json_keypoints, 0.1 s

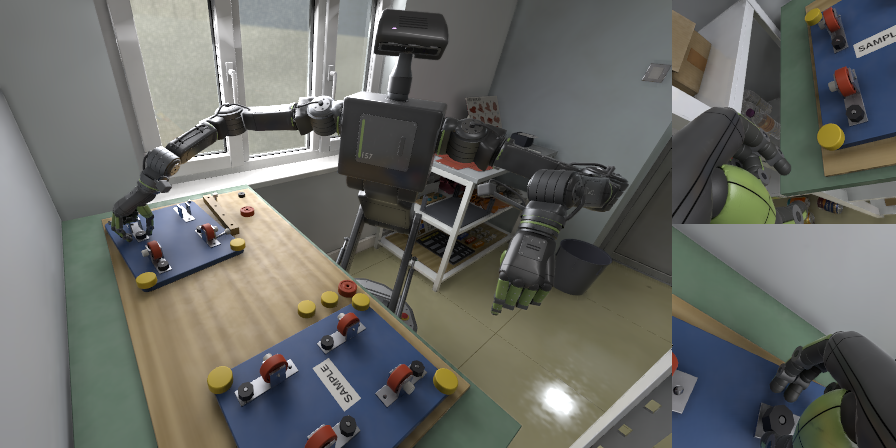R 499 -577 47, 1 0 -100, 82 -57 1, 32, tips 12 22 125, 24 69 125, 6 69 125, -10 40 66, -22 39 59. L 476 333 177, 0 0 -100, -99 17 0, 14, tips 15 -26 124, 15 -67 125, 6 -43 74, -9 -40 66, -21 -39 59. Base. Camera 972 176 565, -81 -28 -52, -37 92 8
{"right": {"points": [497.8, -577.2, 167.2, 477.2, -562.4, 47.1, 520.1, -592.2, 47.4], "thumb": [12.3, 21.8, 124.7], "index": [24.0, 69.1, 125.5], "middle": [6.5, 69.0, 125.1], "ring": [-10.0, 40.1, 65.8], "little": [-21.6, 39.2, 59.4]}, "left": {"points": [476.5, 332.1, 296.6, 459.6, 335.5, 176.6, 493.1, 329.7, 176.5], "thumb": [14.6, -26.5, 124.1], "index": [14.9, -67.4, 125.2], "middle": [6.4, -43.4, 74.3], "ring": [-9.5, -40.2, 65.5], "little": [-21.1, -39.1, 59.2]}, "base": [0.0, 0.0, 0.000]}

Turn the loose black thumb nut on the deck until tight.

{"right": {"points": [518.2, -576.7, 167.0, 497.4, -561.8, 46.9, 540.4, -591.7, 47.2], "thumb": [15.3, 21.8, 124.7], "index": [24.1, 69.5, 125.5], "ring": [-10.1, 40.0, 65.8], "little": [-20.9, 38.9, 59.7]}, "left": {"points": [477.2, 332.4, 296.2, 460.1, 335.7, 176.3, 493.8, 329.9, 176.2], "thumb": [13.9, -26.2, 124.0], "index": [14.4, -67.6, 124.9], "middle": [6.4, -43.5, 74.5], "ring": [-9.5, -40.2, 65.6], "little": [-21.4, -39.1, 60.1]}, "base": [0.1, 0.1, 0.000]}
